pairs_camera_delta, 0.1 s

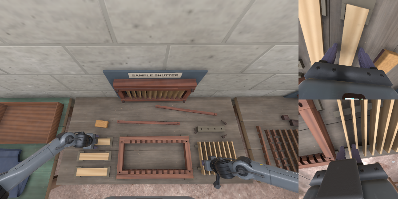R 356 399 761, 0 36 93, 100 0 0, 23. L -385 305 873, 0 36 93, -1 -93 36, 65. Base. Head 0 69. Camera 942, 0 -36 -93

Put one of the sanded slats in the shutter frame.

R: position x=+0 y=+0 z=+0 | L: position x=-1 y=+1 z=+2 rotation rx=+0.1 ry=+0.0 rz=+0.0 | base forward=+0 left=+0 turn_left=+0.0
